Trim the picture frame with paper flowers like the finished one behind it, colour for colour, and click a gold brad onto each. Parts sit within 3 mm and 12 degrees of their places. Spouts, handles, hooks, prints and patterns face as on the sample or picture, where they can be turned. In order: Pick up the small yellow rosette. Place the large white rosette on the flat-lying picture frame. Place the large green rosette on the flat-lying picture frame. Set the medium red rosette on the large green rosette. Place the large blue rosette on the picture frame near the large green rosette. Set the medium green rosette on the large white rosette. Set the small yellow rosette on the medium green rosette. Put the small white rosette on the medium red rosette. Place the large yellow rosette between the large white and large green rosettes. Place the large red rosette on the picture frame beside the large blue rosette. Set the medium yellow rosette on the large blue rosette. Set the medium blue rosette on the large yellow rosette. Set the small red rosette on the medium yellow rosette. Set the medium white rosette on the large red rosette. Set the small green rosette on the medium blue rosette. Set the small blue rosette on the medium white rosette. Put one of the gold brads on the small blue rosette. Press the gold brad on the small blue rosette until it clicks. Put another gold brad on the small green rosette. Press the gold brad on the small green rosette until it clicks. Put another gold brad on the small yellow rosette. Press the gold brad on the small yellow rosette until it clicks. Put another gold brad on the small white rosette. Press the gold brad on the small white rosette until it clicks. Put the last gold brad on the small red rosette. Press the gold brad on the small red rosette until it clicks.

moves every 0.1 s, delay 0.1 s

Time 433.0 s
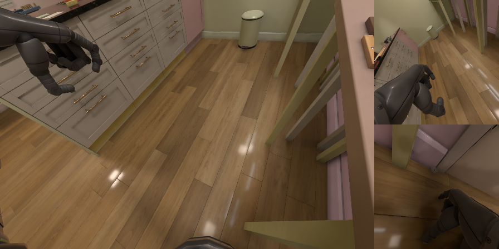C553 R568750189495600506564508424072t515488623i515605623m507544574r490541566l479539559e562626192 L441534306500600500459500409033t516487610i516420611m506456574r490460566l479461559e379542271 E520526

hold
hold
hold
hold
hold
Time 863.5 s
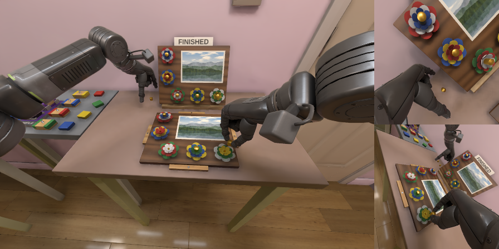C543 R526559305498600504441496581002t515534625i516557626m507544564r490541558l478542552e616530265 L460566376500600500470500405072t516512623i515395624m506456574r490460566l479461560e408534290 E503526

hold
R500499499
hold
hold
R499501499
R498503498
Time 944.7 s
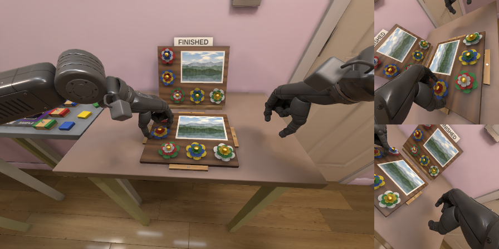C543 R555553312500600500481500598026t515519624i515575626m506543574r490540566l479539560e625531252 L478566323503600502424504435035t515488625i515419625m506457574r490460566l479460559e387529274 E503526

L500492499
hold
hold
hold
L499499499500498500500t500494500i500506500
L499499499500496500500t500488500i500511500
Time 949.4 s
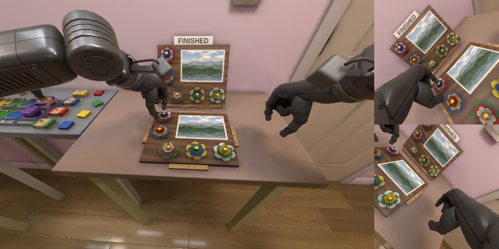C543 R555553311500600500481500598026t515519624i515575626m506543574r490540566l479539560e625530251 L479556333501600503471504404017t515475624i515431625m506457574r490460566l478461560e398515278 E503526

L500501510500481500500
L500502510500481500500e518490507
L500503509500482501500
L500504509500484501500
L500508507500487500500
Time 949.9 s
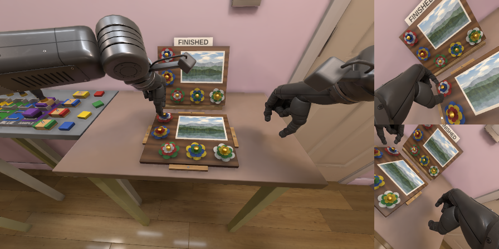C543 R555553312500600500481500598026t515519624i515575626m506543574r490540566l479539560e625530251 L480558339500600503503503400017t515475624i515431625m506457574r490460566l478461560e407512282 E503526

L500509506501490500500
L500509503500494500500
L500508500500497500500
L499505499
hold
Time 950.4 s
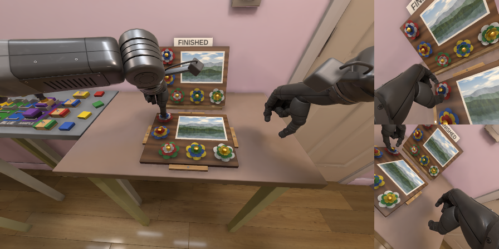C543 R555554312500600500481500598026t515519624i515575626m506543574r490540566l479539560e625530251 L480564341500600503517503401017t515475624i515431625m506457574r490460566l478461560e410514284 E503526

hold
hold
L499501499
L499503499
L499504499
L500503500
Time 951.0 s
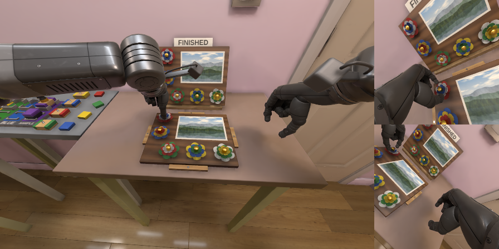C543 R555554312500600500481500598026t515519624i515575626m506543574r490540566l479539560e625530252 L480565341499600503517503401017t515475624i515431625m506457574r490460566l478461560e410514285 E503526

hold
L499500501500501500500
L499499500500504500500
L499499500500508500500
L500498499500512500500
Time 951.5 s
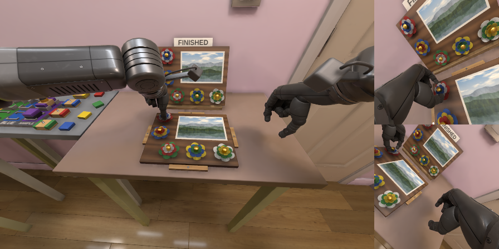C543 R555554312500600500481500598026t515519624i515575626m506543574r490540566l479539560e625530252 L480566342499600503513503401017t515475624i515431625m506457574r490460566l478461560e409515285 E503526

L499499499500514500500
L499499499500515499500e489503495
L500499499501515499500
L499498499501513500500
L499498499500510500500
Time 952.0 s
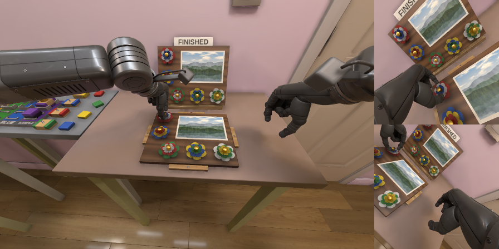C543 R555553312500600500481500598026t515519624i515575626m506543574r490540566l479539560e625530251 L480565342500600503488504401017t515475624i515431625m506457574r490460566l478461560e403517282 E503526

hold
L500499498500499500500
L500498498500496500500
L500496498500496500500
L499495498
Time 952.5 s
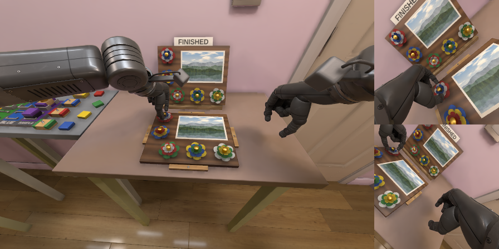C543 R555553312500600500481500598026t515519624i515575626m506543574r490540566l479539560e625530251 L480565342500600503485503401017t515475624i515431625m506457574r490460566l478461560e403517282 E503526

L499494498
hold
hold
hold
L500496499
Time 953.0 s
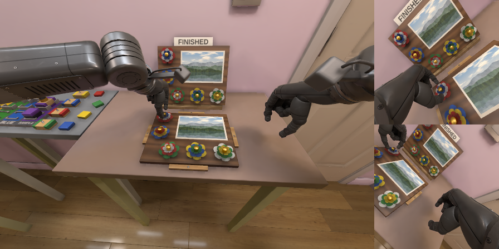C543 R555553312500600500481500598026t515519624i515575626m506543574r490540566l479539560e625530251 L480564341500600503486503401017t515475624i515431625m506457574r490460566l478461560e403517282 E503526

L500493498
L501490491500499500500
L503491482500497500500
L505494471500495500500
L507497462500495500500
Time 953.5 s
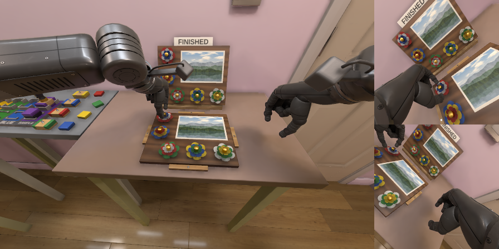C543 R555553312500600500481500598026t515519624i515575626m506543574r490540566l479539560e625530251 L481560335500600503490503401017t515475624i515431625m506457574r490460566l478461560e403514281 E503526

L508498456500494500500e503486494
L509499453500493500500e507484495
L508500454500493500500e509485496
L508502458500494500500e510488499
L506505467499495500500e509492501
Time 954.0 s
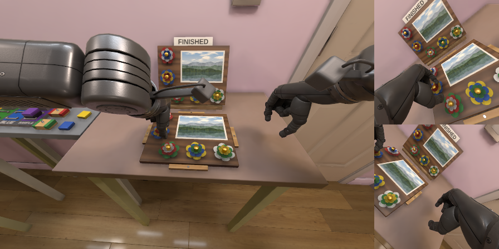C543 R555553312500600500481500598026t515519624i515575626m506543574r490540566l479539560e625530252 L485561312500600504501504400017t515475624i515431625m506457574r490460566l478461560e406507278 E503526

L504508476499497500500e509495502
L502509487
L500507495
L499506499
L499504500
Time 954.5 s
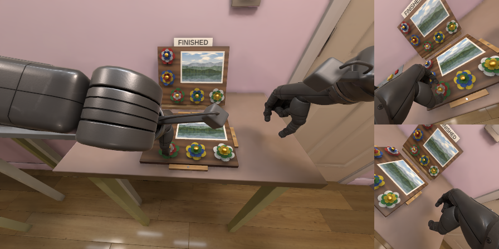C543 R555554312500600500481500598026t515519624i515575626m506543574r490540566l479539560e625530252 L487565306500600503504503400017t515475624i515431625m506457574r490460566l478461560e409506279 E503526

hold
L500500501500499500500
L499499501500494500500
L499499500500489500500
L499499499500485500500
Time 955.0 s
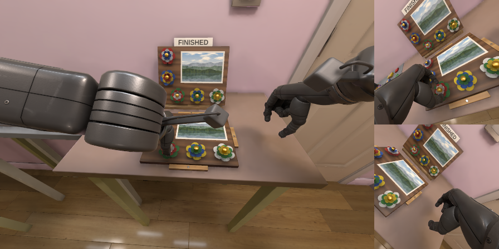C543 R555553312500600500481500598026t515519624i515575626m506543574r490540566l479539560e625530252 L487566307500600503512503401017t515475624i515431625m506457574r490460566l478461560e411506280 E503526

L499499499500482500500
L499499499500483500500
L500499499500486500500
L500499499500493500500
L499498499501500500500e501497498
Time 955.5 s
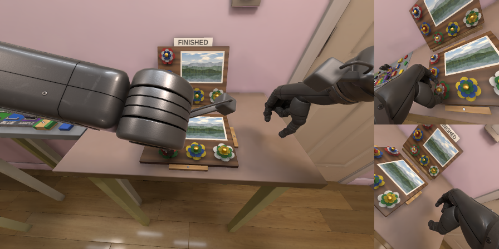C543 R555554312500600500481500598026t515519624i515575626m506543574r490540566l479539560e625530252 L487566307499600503536503407017t515475624i515431625m506457574r490460566l478461560e418504282 E503526

L499497498500504500500
L499496497500504500500
L499495498
L499495499
L500496499
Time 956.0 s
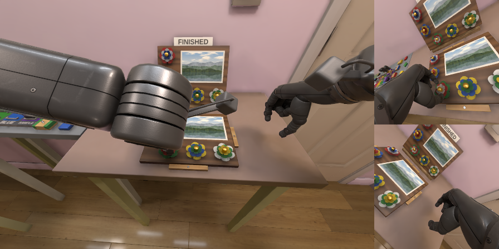C543 R555553312500600500481500598026t515519624i515575626m506543574r490540566l479539560e625530252 L487564306499600503532503405017t515475624i515431625m506457574r490460566l478461560e417502281 E503526

hold
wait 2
Lt500506500i500494500
L500499498501501500500t500508500i500493500
L500500497503504500500
L500501496505507501500
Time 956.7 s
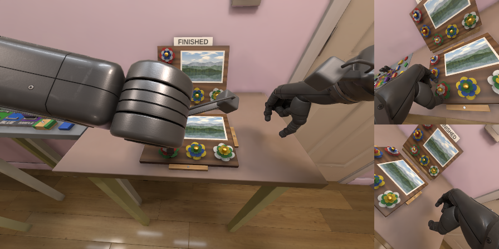C543 R555553312500600500481500598026t515519624i515575626m506543574r490540566l479539560e625530252 L487564306499600504531504405025t515481624i515425625m506457574r490460566l478461560e417502281 E503526

L500501496506508502500
L501502496506508502500
L500503497504506501500
L499504498
L499504499
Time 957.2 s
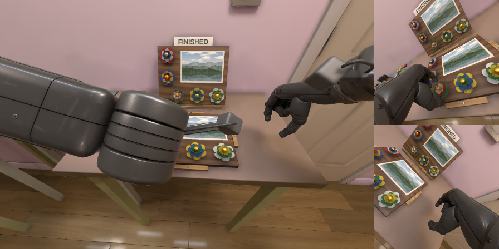C543 R555553312500600500481500598026t515519624i515575626m506543574r490540566l479539560e625530252 L487565305497599513519513403028t515483624i515424625m506457574r490460566l478461560e416502281 E503526

L499505499
L499504499
Lt500498500i499502500
L499500499t500496500i500503500m500500499r500500499l501500499
L499499499501500500500t500498500i500502500m500499500r499500500l501500500
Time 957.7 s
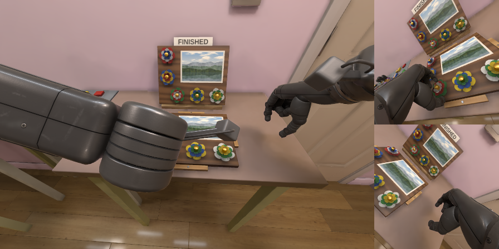C543 R555553312500600500481500598026t515519624i515575626m506543574r490540566l479539560e625530252 L487567305497599512519513403027t515482624i515424625m506457574r490460566l478461560e417503281 E503526

L500499500501501500500r499500500
L500499500501502500500r500500501
L500499499500503500500
L500499499500503500500
L501499499500504500500
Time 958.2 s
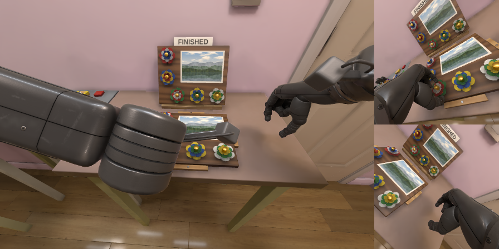C543 R555553312500600500481500598026t515519624i515575626m506543574r490540566l479539560e625530252 L488567305498599513515514402025t515481624i515426625m506456574r490460567l479461560e416504281 E503526

L501499499500504499500m500501500
L501499499500503499500
L500499499500503500500t500503500i500497500
L500499499
L500498499499500500500
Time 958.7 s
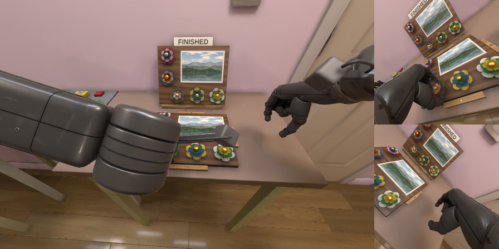C543 R555553312500600500481500598026t515519624i515575626m506543574r490540566l479539560e625530252 L489567305499599513510513401027t515482624i515424625m506457574r490460567l479461560e415504281 E503526

L499497499
L498495499
L498492499500499500500e499495496
L499490499e500493495
L500492499
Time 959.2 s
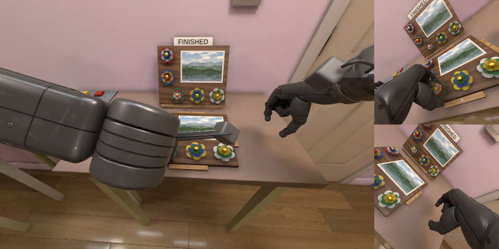C543 R555553312500600500481500598026t515519624i515575626m506543574r490540566l479539560e625530252 L488565305498599512511512401029t515484624i515423625m506457574r490460567l479461560e415502280 E503526

hold
L499499499
hold
hold
L498502499500499499500
L497505499
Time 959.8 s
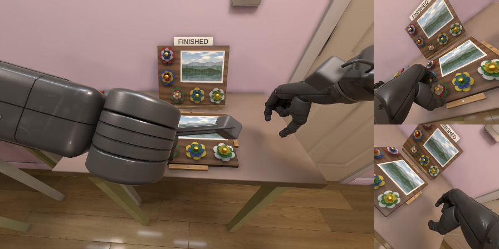C543 R555553312500600500481500598026t515519624i515575626m506543574r490540566l479539560e625530252 L488564305499599512511512401029t515484624i515423625m506457574r490460567l479461560e414502279 E503526

L498506499500499500500
L499506499
L499504499
L499502499t500497500i500503500
L499500500501500500500t500496500m500500499r500500499l500500499
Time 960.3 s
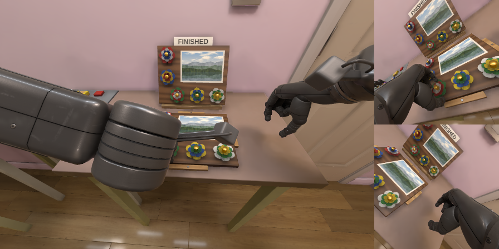C543 R555553312500600500481500598026t515519624i515575626m506543574r490540566l479539560e625530252 L488567305498599512512512402028t515483624i515423625m506457574r490460567l479461560e415503281 E503526

L499500500502500500500m500500498r500500498l500500498
Li500502500m500499500r500500499l500501500
L500499499501501500500t501500500i500501500r500500501l500500501
L500499499500502500500t501500500m500500501r500500501l500500501
L501499499500503500500t500501500
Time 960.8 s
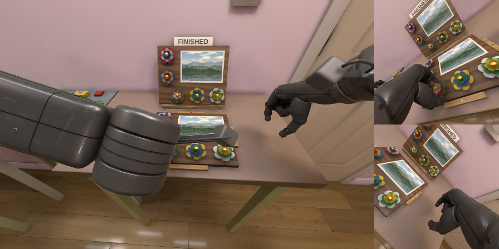C543 R555553312500600500481500598026t515519624i515575626m506543574r490540566l479539560e625530252 L488567305498599514511514402024t515481624i515426625m506456574r490460566l479461560e415504281 E503526

L501499499500503500500t500501500
L501499499500503500500
Lt499500500
L500499499500501500500t500503500i500497500
hold
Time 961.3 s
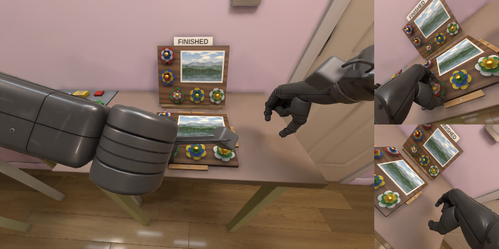C543 R555553312500600500481500598026t515519624i515575626m506543574r490540566l479539560e625530252 L489567305499599514507514401025t515481624i515425625m506457574r490460566l478461560e414504281 E503526

L500498498499500499500t500502500
L499497498t500501500
L498495499
L498492500500499500500
L498490500
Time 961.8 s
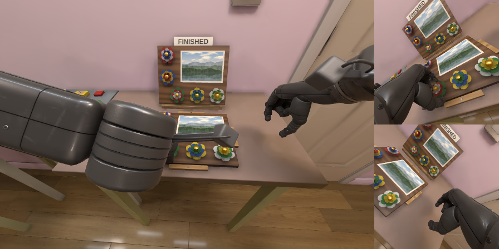C543 R555553312500600500481500598026t515519624i515575626m506543574r490540566l479539560e625530252 L489566305499599513508513401029t515483624i515423625m506457574r490460566l478461560e413504280 E503526

L499493499
hold
hold
hold
L498498500499495500500t500495500i500505500
L497497501497490499500
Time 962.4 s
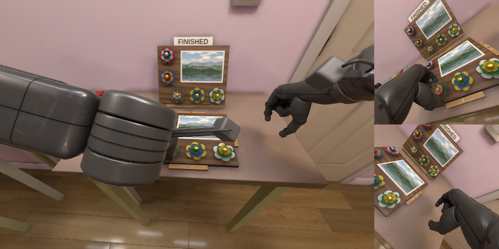C543 R555553312500600500481500598026t515519624i515575626m506543574r490540566l479539560e625530252 L488564305499599512510512401027t515483624i515424625m506457574r490460566l478461560e414503280 E503526

L497498502496487499500t500495500i500505500
L496500502496486499500t500496500i500505500
L496501501496486499500t500499500i500502500e510497502
L496500501497488499500t500498500i500503500m500500499r500500498l501500498e509497501
L497500501498491500500t500500499i500501500m500500501r500499500l501500500e506497501
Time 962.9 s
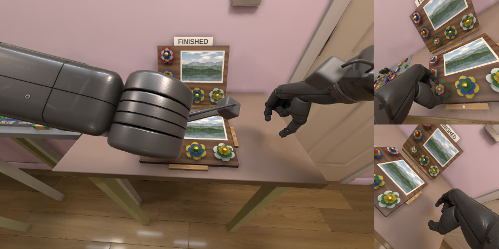C543 R555553312500600500481500598026t515519624i515575626m506543574r490540566l479539560e625530251 L487564306499600505533505406019t515477624i515430626m506457574r490460566l479461559e418502281 E503526

L498501500498494500500t500497499i500503499m500500499r500500499l500500499
L499501500t500499500i499500500m500500501r500500501l500500501
L499501500t500498500i500503499m500500499r500500499l500500499
L498501500t500499500i500502500m500500499
L498500501m500500498r500500498l500500498
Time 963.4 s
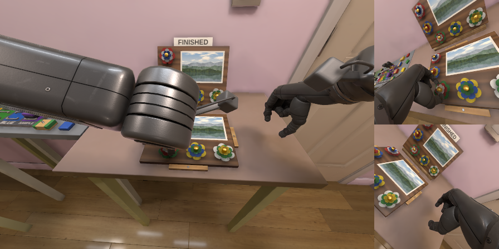C543 R555553312500600500481500598026t515519624i515575626m506543574r490540566l479539560e625530252 L486565307499600503538503408015t515475624i515433625m506457573r490460565l479461559e419502281 E503526

L499500500500503500500m500500498r500500498
L499499500500506500500t500500501i500498501m500500502r500500502l500500502
L499499499500509500500r500500502l500500502
L499499499500510500500
L499499499500510499500m500499501r500500501
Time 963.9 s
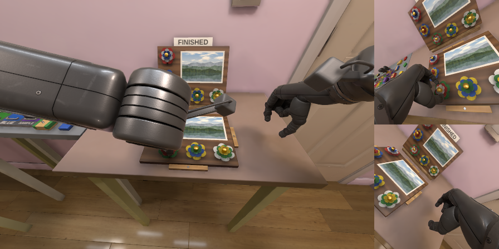C543 R555553312500600500481500598026t515519624i515575626m506543574r490540566l479539560e625530252 L486565307499600503527503404016t515475625i516431626m506457574r490460566l478461559e416503281 E503526

L499499499500508499500
hold
L500498499501499500500
L500497498501497500500
L500496498500496500500
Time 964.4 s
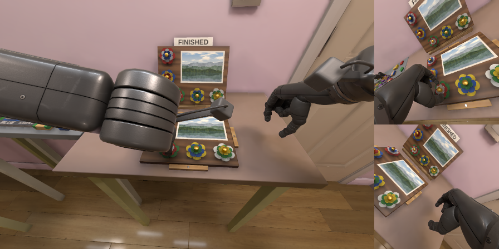C543 R555553312500600500481500598026t515519624i515575626m506543574r490540566l479539560e625530252 L487565307500600503523503403016t515475625i516431626m506456574r490460566l478461559e414504281 E503526

L499495498
L499495498
hold
L499498499
hold
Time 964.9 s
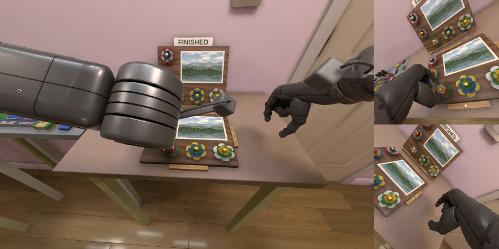C543 R555553312500600500481500598026t515519624i515575626m506543574r490540566l479539560e625530252 L487564306500600503525503403016t515475625i516431626m506456574r490460566l478461559e415503280 E503526

hold
L499495499
L498491500t500501499i500499499
L491486502500503500500t500506499i500493499
L481484504500506500500t500512500i500488500
L468485508500511500500t500514500i499486500e457511482
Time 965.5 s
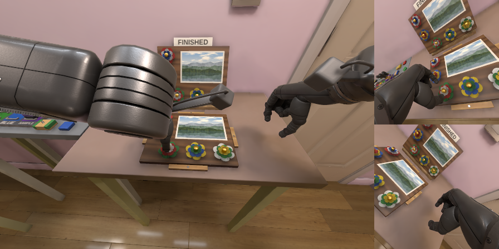C543 R555553312500600500481500598026t515519624i515575626m506543574r490540566l479539560e625530252 L483559307499600503521503402025t515481624i516425625m506456574r490460566l478461559e409503278 E503526

L458488511499515500500e448519476
L451490513499517500500e443527471
L449491514499518500500e445532468
L450492513499518500500e453532467
L453493512499517500500
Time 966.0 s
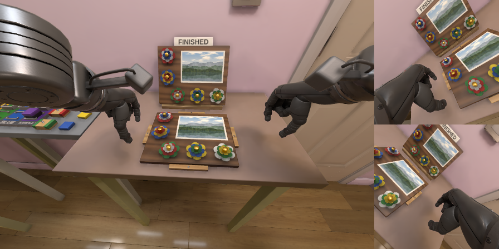C543 R555553312500600500481500598026t515519624i515575626m506543574r490540566l479539560e625530252 L460554314500600501492501400039t515491624i515416625m506456574r490460566l478461559e383516263 E503526

L461494511500514500500
L470494508500511500500
L480496505500508501500
L487497503500505501500
hold
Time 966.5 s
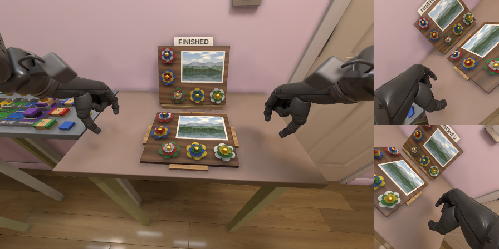C543 R555553312500600500481500598026t515519624i515575626m506543574r490540566l479539560e625530252 L445552318500600500474500403039t515491624i515416625m506456574r490460566l478461559e374525254 E503526

hold
L500499499
hold
hold
hold
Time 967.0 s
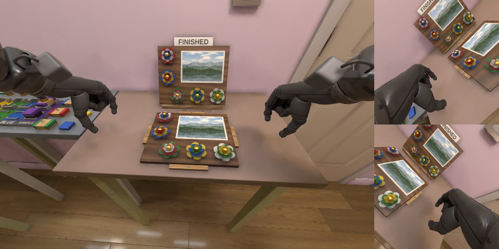C543 R555553312500600500481500598026t515519624i515575626m506543574r490540566l479539560e625530252 L445552319500600500474500404039t515491624i515416625m506456574r490460566l478461559e374525254 E503526

hold
hold
hold
hold
hold
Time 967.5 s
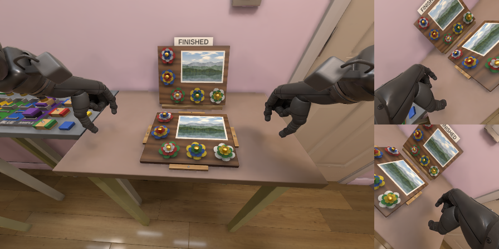C543 R555553312500600500481500598026t515519624i515575626m506543574r490540566l479539560e625530252 L445552319500600500474500404039t515491624i515416625m506456574r490460566l478461559e374525254 E503526

done
